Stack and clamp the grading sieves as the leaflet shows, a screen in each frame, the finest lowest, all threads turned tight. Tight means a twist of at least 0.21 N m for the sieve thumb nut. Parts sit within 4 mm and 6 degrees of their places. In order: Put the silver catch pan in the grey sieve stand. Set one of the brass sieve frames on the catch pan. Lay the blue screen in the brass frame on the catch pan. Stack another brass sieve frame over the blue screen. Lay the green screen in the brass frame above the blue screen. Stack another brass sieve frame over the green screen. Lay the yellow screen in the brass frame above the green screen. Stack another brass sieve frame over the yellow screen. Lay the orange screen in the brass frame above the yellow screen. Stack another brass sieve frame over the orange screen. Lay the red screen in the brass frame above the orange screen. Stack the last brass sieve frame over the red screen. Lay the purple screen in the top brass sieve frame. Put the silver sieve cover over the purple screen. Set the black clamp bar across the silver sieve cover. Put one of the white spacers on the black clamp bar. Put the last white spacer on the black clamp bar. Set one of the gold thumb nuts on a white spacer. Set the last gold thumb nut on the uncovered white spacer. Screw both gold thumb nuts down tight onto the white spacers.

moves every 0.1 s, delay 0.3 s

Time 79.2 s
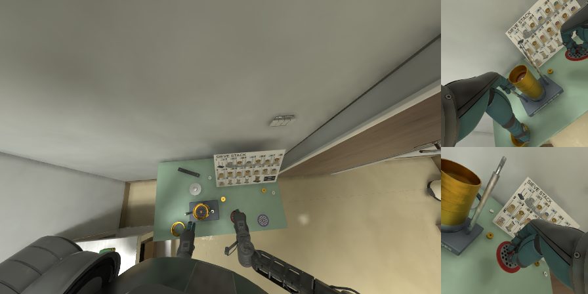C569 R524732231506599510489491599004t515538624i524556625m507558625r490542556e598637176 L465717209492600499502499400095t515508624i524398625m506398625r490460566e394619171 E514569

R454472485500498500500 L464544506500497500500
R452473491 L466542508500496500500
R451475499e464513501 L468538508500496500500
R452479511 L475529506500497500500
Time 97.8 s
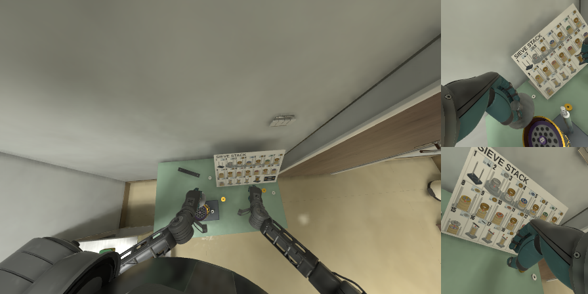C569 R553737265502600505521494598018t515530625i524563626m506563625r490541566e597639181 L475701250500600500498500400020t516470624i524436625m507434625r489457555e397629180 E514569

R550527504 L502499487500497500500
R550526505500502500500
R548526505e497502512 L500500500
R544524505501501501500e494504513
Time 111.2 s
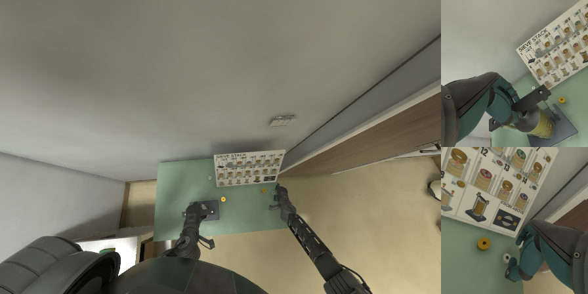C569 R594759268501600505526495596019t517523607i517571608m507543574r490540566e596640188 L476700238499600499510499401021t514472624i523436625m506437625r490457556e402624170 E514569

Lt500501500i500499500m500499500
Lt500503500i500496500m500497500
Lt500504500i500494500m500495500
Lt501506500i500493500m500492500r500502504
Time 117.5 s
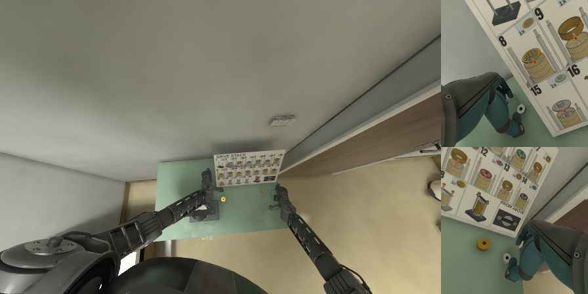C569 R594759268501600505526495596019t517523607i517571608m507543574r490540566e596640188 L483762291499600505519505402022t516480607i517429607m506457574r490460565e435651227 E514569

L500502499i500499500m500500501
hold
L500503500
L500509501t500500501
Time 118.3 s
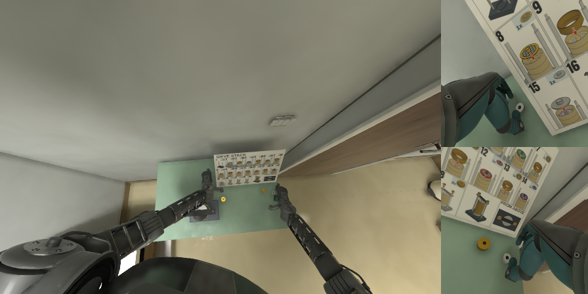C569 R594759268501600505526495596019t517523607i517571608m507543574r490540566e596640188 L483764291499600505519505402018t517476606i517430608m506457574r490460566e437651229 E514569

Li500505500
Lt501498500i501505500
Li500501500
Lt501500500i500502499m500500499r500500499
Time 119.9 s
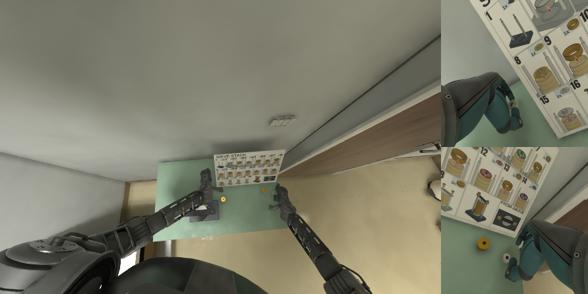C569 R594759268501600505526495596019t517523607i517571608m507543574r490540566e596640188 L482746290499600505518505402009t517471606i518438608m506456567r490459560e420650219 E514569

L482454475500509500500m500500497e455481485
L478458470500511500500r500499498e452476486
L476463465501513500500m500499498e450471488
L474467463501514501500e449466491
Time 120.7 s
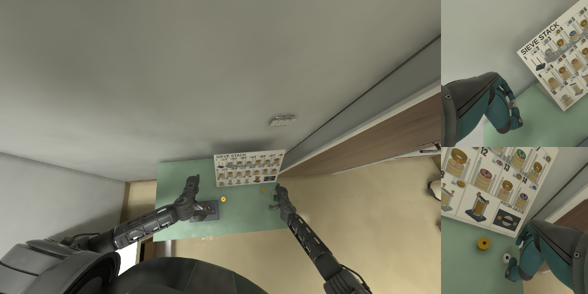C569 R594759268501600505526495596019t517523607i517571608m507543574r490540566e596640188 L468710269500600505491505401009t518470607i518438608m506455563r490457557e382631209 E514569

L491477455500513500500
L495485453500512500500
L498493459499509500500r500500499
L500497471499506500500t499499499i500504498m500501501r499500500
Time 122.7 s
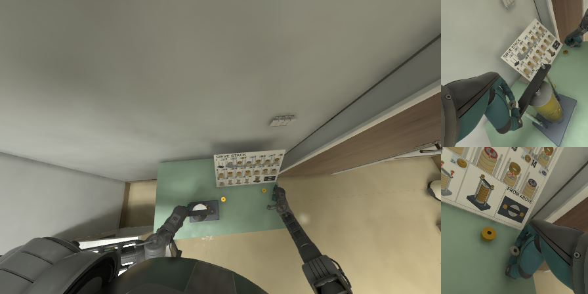C569 R595771268501600505526495596012t518528606i518566608m507543574r490540566e583646198 L459702237499600503461502408009t517471606i518438608m506456568r490459560e368614204 E514569

Rt499500500i500498499r500500499
Rt500503499i500497498m500500497r500500497
Rt500503498
Rt501505499i501495498m500500497r500500497
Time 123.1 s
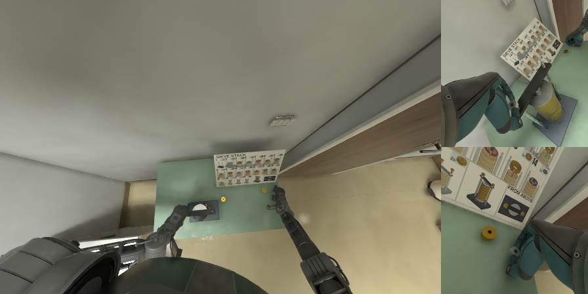C569 R595771269501600505526495596008t518529606i518561608m507543574r490540566e582646198 L459704237499600503461502408009t517471606i518438608m506456568r490459560e369614204 E514569

R500500500t500504499i501494498m500500497r500500497 L500502500
Rm500500497 L500509500e502504502
R499499500m500500497r500500497 L500512500i500502499
R498496500m500500497r500500497 L500508500t500499500i500501500
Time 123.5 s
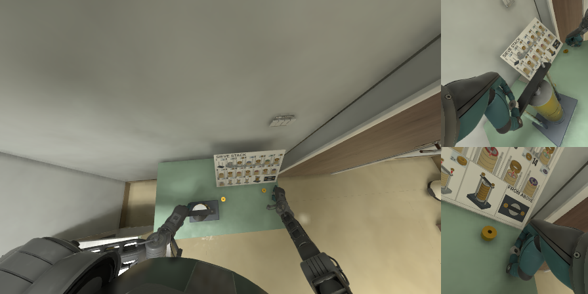C569 R595771268501600505526495596007t518530606i518562608m507544571r490540563e582646198 L459704237499600503461502408009t517471606i518438608m506456568r490459560e369614204 E514569

R499492499 Lt500502500i500498500
R503489500i501494497m500500497r500501497 Lt500505501i500496500
R504489500500500499500e497501483 Lt499507501i499492500m500500501r500500501
R502487501m500500497e503498484 Lt500504500i499492500m500501504r500501503
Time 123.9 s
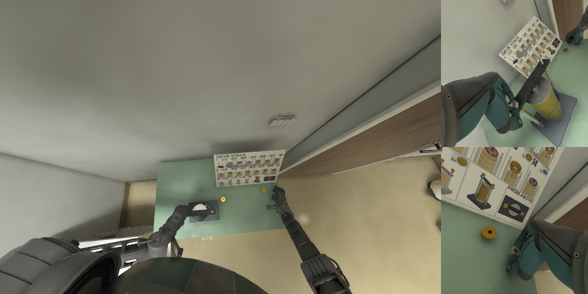C569 R595770268501600505526495596007t518531607i518562609m507544568r490540560e582647196 L460707237499600503461502408009t517471606i518438608m506456568r490459560e370616204 E514569

R492480500500498500500m500501498r500501499e520492480 Li499495500m500501505r500501505
R484473497500496500500e535484477 L500500500t500499499
R476468494500494500500 L501496500i500501500m500500503r500500503
R466466491500492501500 L500487500
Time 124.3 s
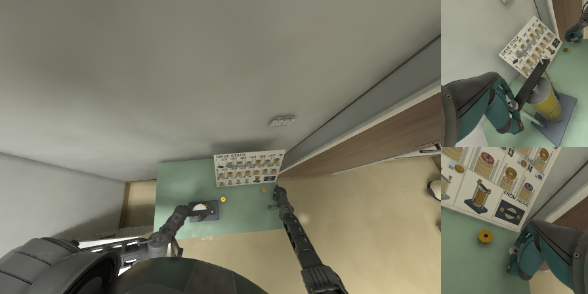C569 R595765269501600505526495596007t518531607i518562609m507544564r490541557e584646187 L459707237499600503461502408019t517477607i517430608m506456570r490460562e370616204 E514569

R459465490500490501500 L498478500
R455466490500489501500 L497471500r500500501
R453467491500489501500 L491472499
R453469491500489500500e515488496 L479480497
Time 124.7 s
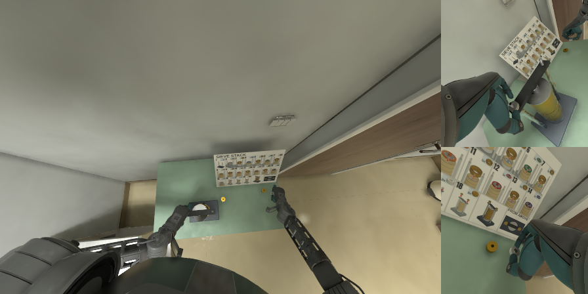C569 R584752266501600505517494598007t518531607i518562609m507545563r490542556e598638178 L459704237499600503461502408017t517476606i517430608m506457574r490460565e368614205 E514569

R453469491500488500500e513490499 L466491495499501500500
R453470491500488500500 L455502494
R452470490499488501500 L450512493499501500500e484464536
R452470490499488501500 L450519492e489471536
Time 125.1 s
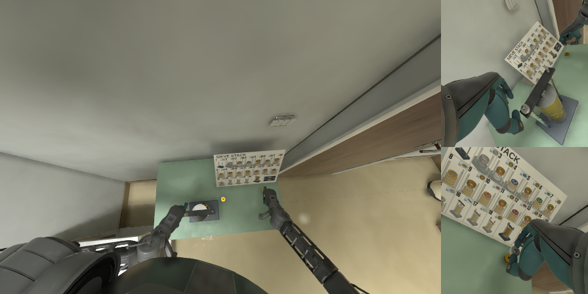C569 R566739262501600506502494600007t518531607i518562609m507545563r490542556e604633175 L454694236499600503461502408017t517475606i517430608m506457574r490460566e361603211 E514569

R454470491500488500500 L453523494499500500500
R454470490500489500500 L457527495498499499500
R453470489500489501500 L462527496
R455468490500489501500 L472520499499499500500
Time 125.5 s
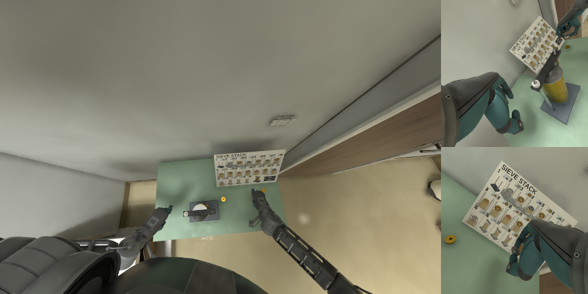C569 R546727258500600505485495599007t518531607i518562609m507545563r490542556e606632176 L434699233499600502460501409017t517476606i517430608m506457574r490460566e356590224 E514569

R456468489500489500500 L483513500
R456467487500489500500e495507508 L492506500
R455468486500489500500
R455469486500488500500
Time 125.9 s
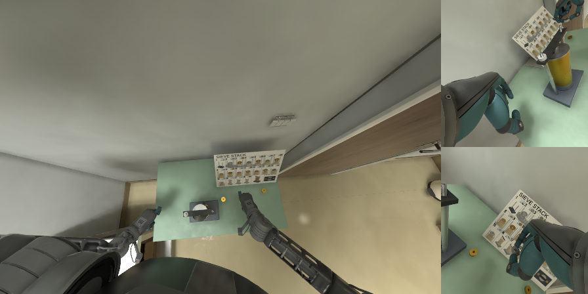C569 R528715253499600505470495595007t518531607i518562609m507545563r490542556e604634177 L420709232500600500461500408017t517476606i517430608m506457574r490460566e356589225 E514569

R454472485500488501500
R455477486499489501500
R460483488500491500500
R468491491500493500500
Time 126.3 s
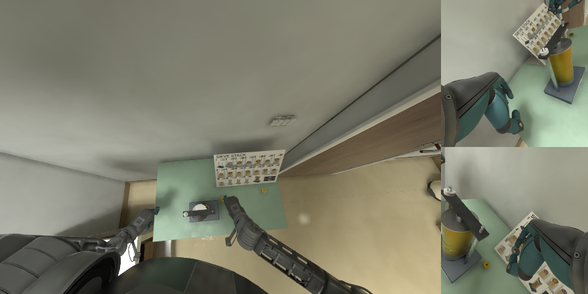C569 R509701247498600505455495589007t518531607i518562609m507545563r490542556e599638180 L419709232500600500461500408017t517476606i517430608m506457574r490460566e356589225 E514569

R479497493500495500500
R490500497
hold
hold
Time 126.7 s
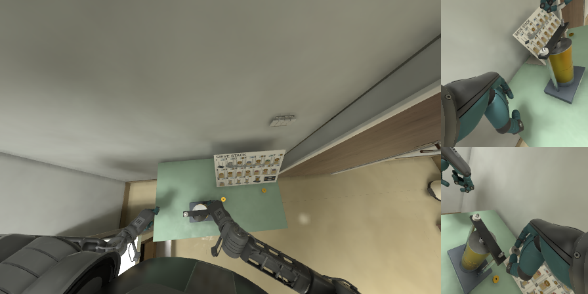C569 R495696243498600505446495584007t518531607i518562609m507545563r490542556e593642182 L419709232500600500461500408017t517476606i517430608m506457574r490460566e356589225 E514569

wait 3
Lt501501503i500498504m500500503
Lt501509512i500488513m499498518
Lt501522517i502475516m498479540
Lt501530514i506469511m499455545
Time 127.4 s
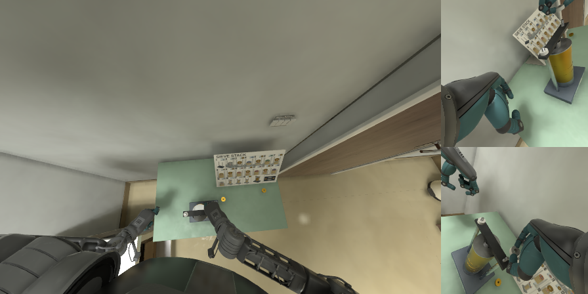C569 R492696242497600505444495582007t518531607i518562609m507545563r490542556e591642182 L419709232500600500461500408017t517476606i517430608m506457574r490460566e356589225 E514569

Lt498528505i505480504m501445533
Li505492501m502461514
Lt497507499i502496499m502477501
Li502497499m501489499
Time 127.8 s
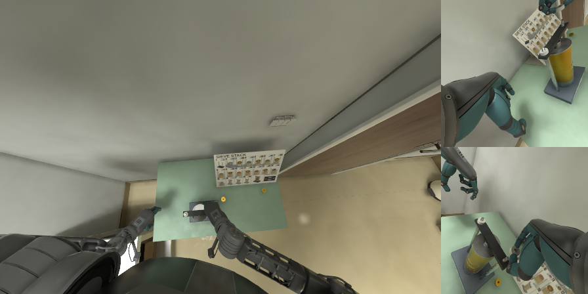C569 R492696242497600505444495582007t518531607i518562609m507545563r490542556e591642182 L419709232500600500461500408071t518501624i520400625m504428620r490460566e356589225 E514569

Lm500493499
hold
hold
R501506498
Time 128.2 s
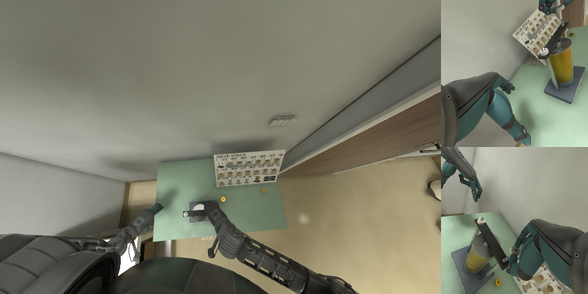C569 R492696242497600505444495582007t518531607i518562609m507545563r490542556e591642182 L419709232500600500461500408096t515512623i523396625m507395625r490460566e356589225 E514569

R502514496e501499500
R502517496e500499501
R501514500
R499510502499500500500
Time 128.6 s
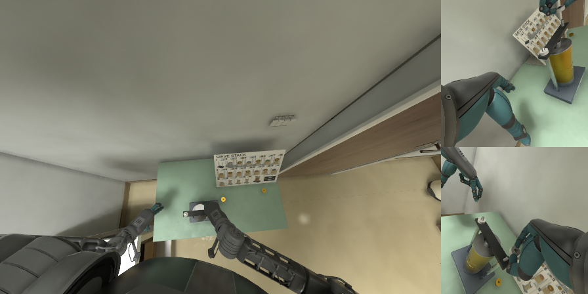C569 R493698241498600505444495582007t518531607i518562609m507545563r490542556e591642182 L419709232500600500461500408096t515512623i524396625m506394626r490460566e356589225 E514569

R499507504
R499503504
R500503503
R501504501
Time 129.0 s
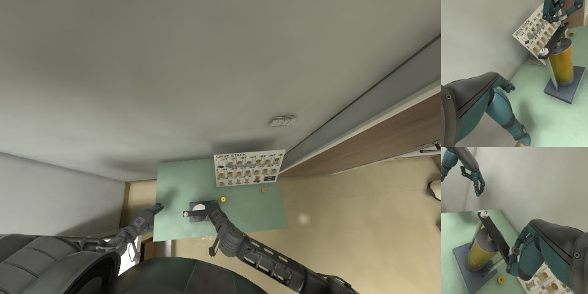C569 R493703241498600504444496583007t518531607i518562609m507545563r490542556e591642182 L419710232500600500461500408096t515512623i524396625m506394626r490460566e356589225 E514569

R500505500
hold
hold
R501503500
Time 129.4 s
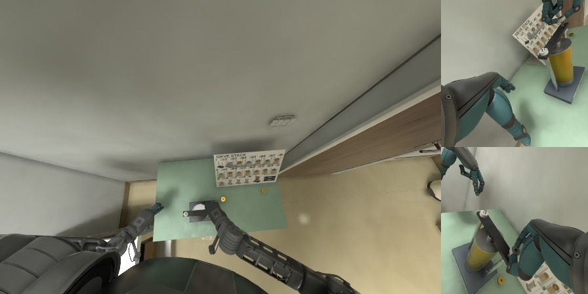C569 R493704242497600504444495582007t518531606i518561608m507545563r490542556e591643183 L419710232500600500461500408096t515512623i524396625m506394626r490460566e356589225 E514569

hold
hold
R500493500
R500483500
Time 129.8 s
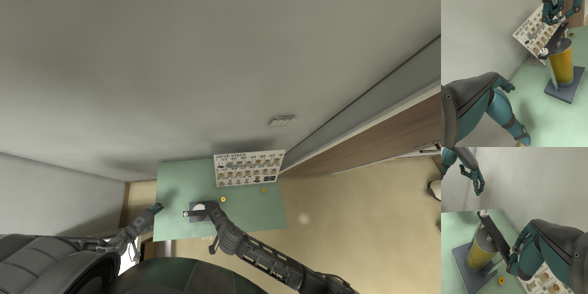C569 R493705242498600504444496582007t518531606i518562608m507545563r490542556e591643183 L419710232500600500461500408096t515512623i524396625m506394626r490460566e356589225 E514569

R500478500
R500478500
R500485500
hold
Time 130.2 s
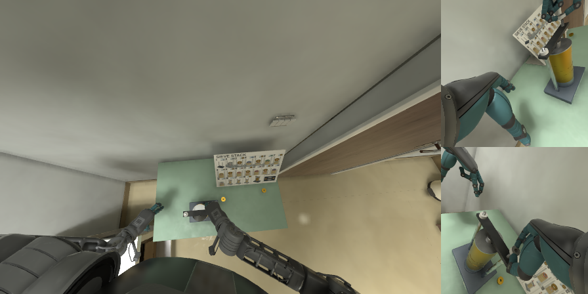C569 R493699242498600504444496583007t518531606i518562608m507545563r490542556e591642183 L419709232500600500461500408096t515512623i524396625m506394626r490460566e356589225 E514569

hold
hold
R500508497503500498500
R500515494506500497500
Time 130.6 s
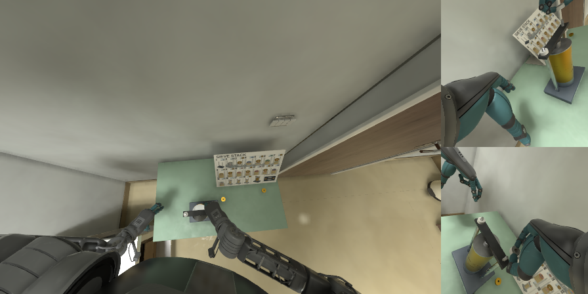C569 R493696242498600504444496583007t518531606i518562608m507545563r490542556e592642183 L419709232500600500461500408096t515512623i524396625m506394626r490460566e356589225 E514569

R499517495505500498500
R500513500503500499500
R500509504
R500507503
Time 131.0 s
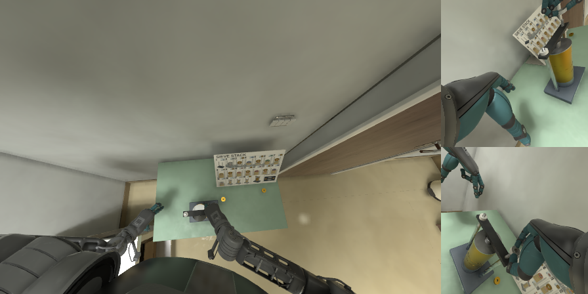C569 R493700241500600509443493582007t518531606i518562608m507545563r490542556e590642180 L419710231500600500461500408096t515512623i524396625m506394626r490460566e356589225 E514569

R500504503
R500503502
R500504501
R500504500
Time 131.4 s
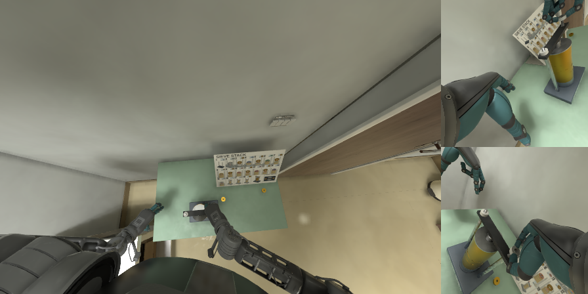C569 R493703242501599510443492582007t518531606i518562608m507545563r490542556e590643180 L419709232500600500461500408096t515512623i524396625m506394626r490460566e356589225 E514569

R500503499
R500501499
hold
hold
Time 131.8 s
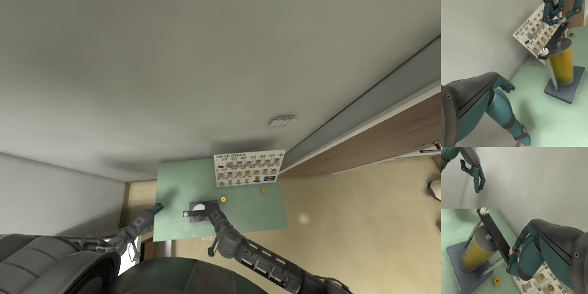C569 R493704242501599510443492582007t518531606i518562608m507545563r490542556e589643181 L419710232500600500461500408096t515512623i524396625m506394626r490460566e356589225 E514569

R500506500e500500503
R500512500t499502499i501495498r500501499e499501503
R500510500t500501499i500498499r500501500e498501502
Rt500499500i500501500r500499500
Rt500496500i500503500r500499501
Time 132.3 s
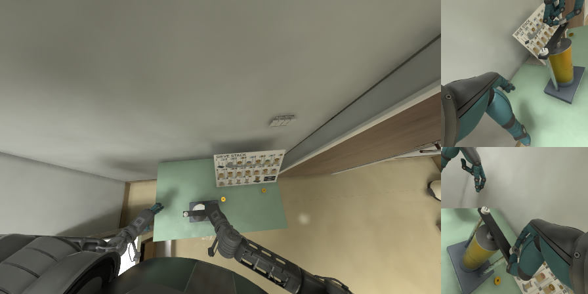C569 R493707242501599510443492582007t518531606i518562608m507545563r490542556e589643181 L419710232500600500461500408096t515512623i524396625m506394626r490460566e356589225 E514569

Rt500494500i500505499
Rt499492501i499507499m500499505r500499504
Rt499496500i499505499m500500506r500499505
Rm500500506r500498506
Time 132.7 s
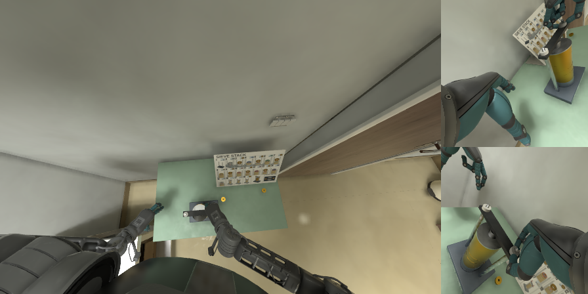C569 R493708242501599510443492582012t518528606i518565608m507545563r490542557e589643181 L419710232500600500461500408096t515512623i524396625m506394626r490460566e356589225 E514569

Rm499500506r500499506
Ri500499500m499499505
R500498500
R500490500m500500502
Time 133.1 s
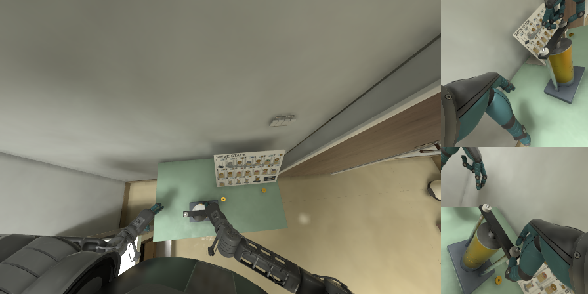C569 R493708242501599510443492582018t517524606i517570607m507544569r490540562e589643181 L419710232500600500461500408096t515512623i524396625m506394626r490460566e356589225 E514569

R500481500t500501500
R501471501500501500500
R502467502
R505471504500504500500
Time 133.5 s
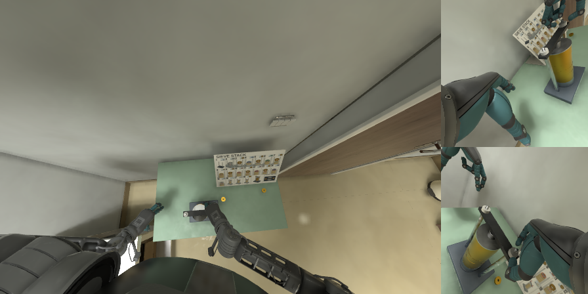C569 R493704242501599510443492582017t517524606i517569607m506543574r490540566e590643181 L419710232500600500461500408096t515512623i524396625m506394626r490460566e356589225 E514569

R508481507499507500500
R513499510498511500500
R516516514498514500500e498501498
R519534516498514500500
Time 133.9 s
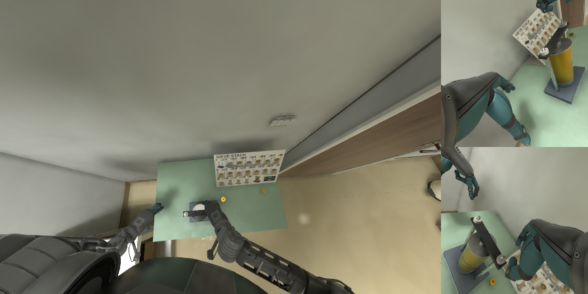C569 R495693243501600510448492585017t517525606i517569607m506544574r490540566e591642180 L419710232500600500461500408096t515512623i524396625m506394626r490460566e356589225 E514569

R518544517498513500500
R515551514498509500500
R510553510498504501500
R507554508498500501500e493505511
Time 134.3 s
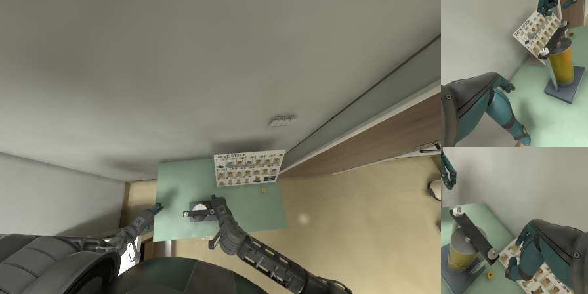C569 R502704250502600506465495593017t517525606i517569607m506544574r490540566e589643179 L419710232500600500461500408096t515512623i524396625m506394626r490460566e356589225 E514569

R505554507498497501500
R503554508499496501500
R504554507498495501500
R504552507498495501500
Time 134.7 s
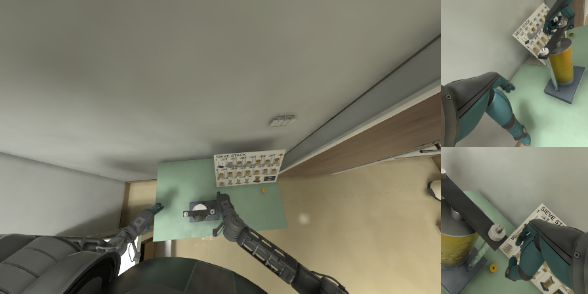C569 R505723253502600504467497594017t517525606i517569607m506544574r490540566e586644181 L419709232500600500461500408096t515512623i524396625m506394626r490460566e356589225 E514569

R504547507499495501500
R503537504499496501500e485504515
R502525503e489503512
R502512502
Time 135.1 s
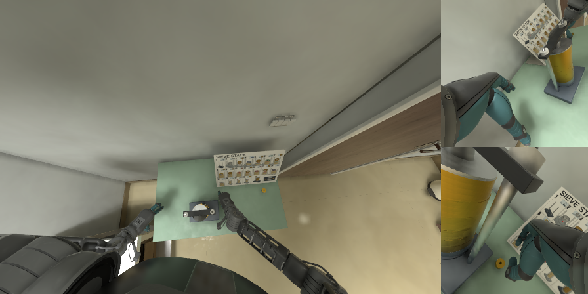C569 R507745256500600501461499592017t517525606i517569607m506544574r490540566e580647187 L419709232500600500461500408096t515512623i524396625m506394626r490460566e356589225 E514569

R500504500
hold
hold
hold
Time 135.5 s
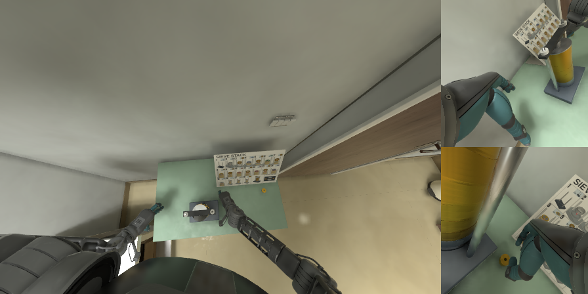C569 R508754257500600500458500591017t517525606i517569607m506544574r490540566e575649192 L419709232500600500461500408096t515512623i524396625m506394626r490460566e356589225 E514569

Rt500498504i500504506m500500504
Rt501489514i500515515m499502521
Rt502476517i504528517m499523542
Rt501470513i506530510m500555545
Rt500474504i505518503m501554530
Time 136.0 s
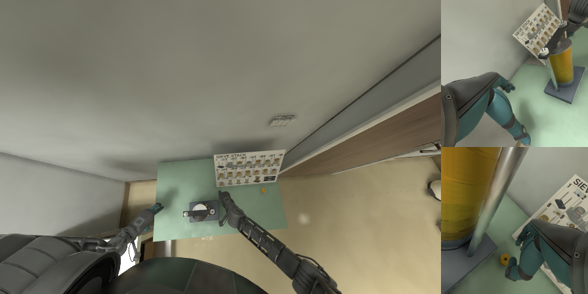C569 R508754257500600500458500591022t517522611i517574615m506543580r490540566e575649192 L419709232500600500461500408096t515512623i524396625m506394626r490460566e356589225 E514569

Rt497485499i504506499
Ri502503499m501518500
Rt497498499
Rm500506499
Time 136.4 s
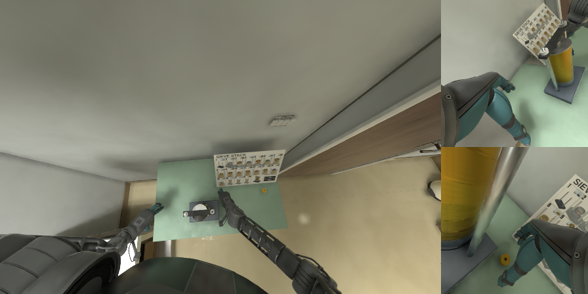C569 R508754257500600500458500591095t518490624i522603625m506597626r490540566e575649192 L419709232500600500461500408096t515512623i524396625m506394626r490460566e356589225 E514569

hold
hold
R500501500t500514502i500488501m500491500
R500502500t500518502i500484501m500488500
R500502500t500516501i500486500m500488500
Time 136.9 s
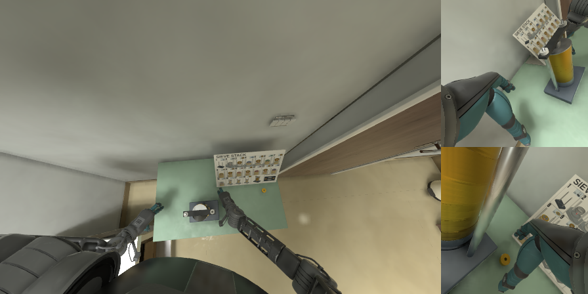C569 R508754257500600500458500591096t515488623i524606624m506606625r490540566e575649192 L419709232500600500461500408096t515512623i524396625m506394626r490460566e356589225 E514569

R500502500t500512500i500488500m500488500
R500502500t500512500i500487500m500488500
R500502500t500509500i500487500m500488500
R500502500i500494500m500488500
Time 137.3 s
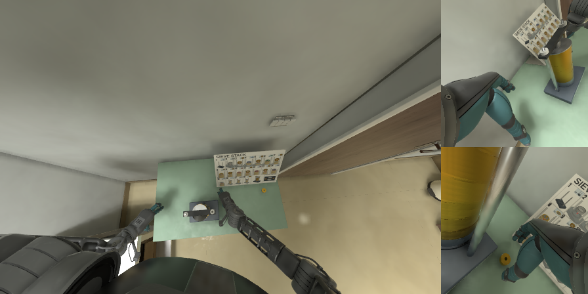C569 R508754257500600500458500591069t515506624i524588625m506592625r490540566e575649192 L419709232500600500461500408096t515512623i524396625m506394626r490460566e356589225 E514569

R500502500t500503500i500495500m500494500
R500502500t500503500m500495500
R500502500t500503500m500496500
R500502500t500500499m500499500
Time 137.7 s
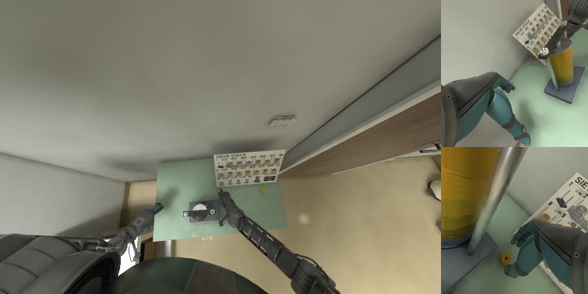C569 R508755257500600500458500591048t515515624i524577625m506579625r490540566e574649192 L419709232500600500461500408096t515512623i524396625m506394626r490460566e356589225 E514569

R500502500t500506499i500497499m500497499
R500502500t500499500i501500500m501500500
R500503500t500506500i500498500m500497500
R500508501t501510499i499496500m500495499r500500497
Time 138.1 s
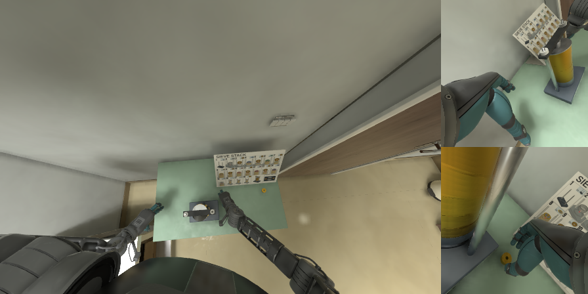C569 R508756257500600500458500591042t515518624i524574625m506575625r490540566e573649192 L419709232500600500461500408096t515512623i524396625m506394626r490460566e356589225 E514569

R501513502t500500501i500501500m500500501r500500501
R501516503t500497500m500502500r500500501
R501517502t499502501i500496501m500496501
R500515501t500505500i500492500m500495500
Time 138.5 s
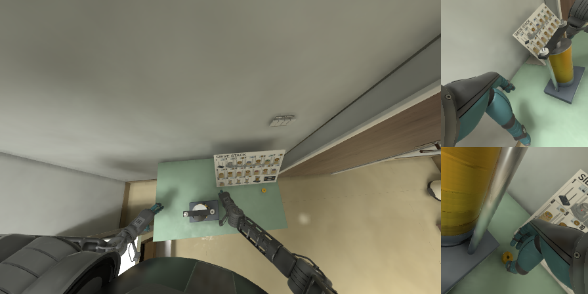C569 R508759257500600500458500591031t516525624i523571625m506571625r490540564e571650192 L419709232500600500461500408096t515512623i524396625m506394626r490460566e356589225 E514569

R500513500t500505500i500495500
R500507500t500505500i500495500m500495500
R500503499t500505499i500498499m500498499
Rt501512497i499494498m500495498r500500498
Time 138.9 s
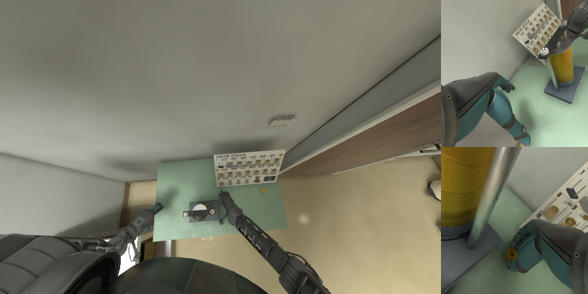C569 R508765258500600500458500591027t515526625i524567625m506569625r490540566e564651194 L419709232500600500461500408096t515512623i524396625m506394626r490460566e356589225 E514569

Rt502519494i499491497m500493497r500500497
Rt502519494i498490497m499492497
Ri498489497m499491497r500500497
R500498501r500500497
